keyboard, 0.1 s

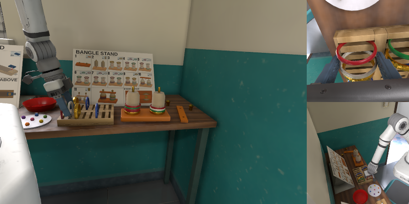R -306 249 593, 30 95 6, -22 1 98, 67. Base. Camera 302, 2 32 95, 100 -7 0

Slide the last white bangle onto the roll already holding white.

> r21 x4
